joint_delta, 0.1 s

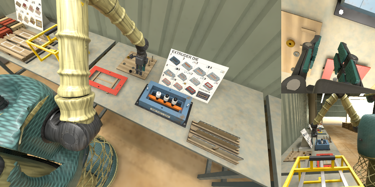R joints 142 -9 -21 114 34 -36 63, 663 -339 133, 0 -1 -100, -97 23 0, 42. Torso joints 649. Base. Camera -53 -471 863, 57 9 -82, 23 -97 5

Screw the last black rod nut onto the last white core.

R484520563468437523378500 B500500500
